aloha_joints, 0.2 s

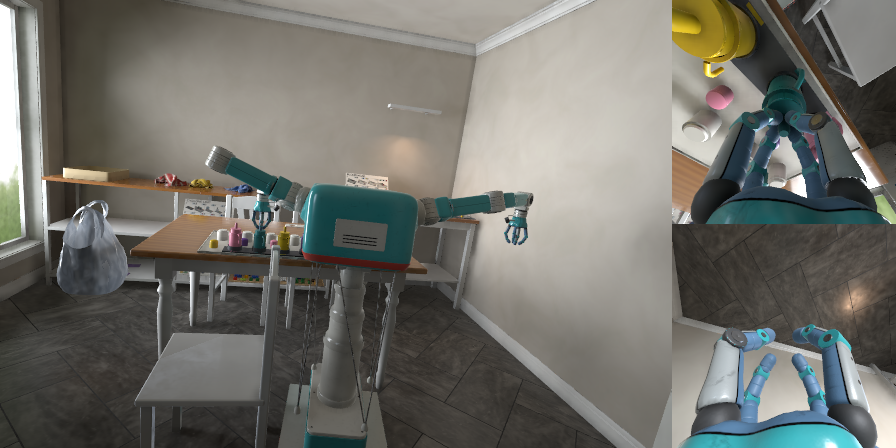R joints 67 98 -77 35 110 -93 -28, 306 -802 193, -1 1 -100, 95 -32 -1, 31, tips 0 -22 123, 22 0 123, 0 22 123, -22 0 123. L joints 66 117 -71 137 -79 70 -131, 279 438 133, 1 0 -100, -97 -24 -1, 9, tips 0 11 124, 11 0 123, 0 -11 124, -11 0 123. Torso joints 357. Base. Camera -1401 133 509, 98 -3 -19, -1 -99 12
[1.148, 2.050, -1.238, 2.389, -1.379, 1.230, -2.280, 0.07, 0.000, 0.011, 0.124, 0.011, 0.000, 0.123, 0.000, -0.011, 0.124, -0.011, 0.000, 0.123, 1.174, 1.712, -1.339, 0.616, 1.916, -1.617, -0.488, 0.25, 0.000, -0.022, 0.123, 0.022, 0.000, 0.123, 0.000, 0.022, 0.123, -0.022, 0.000, 0.123, 0.357, 0.000, 0.000, 0.000]

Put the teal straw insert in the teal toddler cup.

[1.148, 2.049, -1.238, 2.389, -1.379, 1.230, -2.280, 0.10, 0.000, 0.014, 0.124, 0.014, 0.000, 0.123, 0.000, -0.014, 0.124, -0.014, 0.000, 0.123, 1.174, 1.713, -1.339, 0.617, 1.916, -1.617, -0.488, 0.25, 0.000, -0.022, 0.123, 0.022, 0.000, 0.123, 0.000, 0.022, 0.123, -0.022, 0.000, 0.123, 0.357, 0.000, 0.000, 0.000]
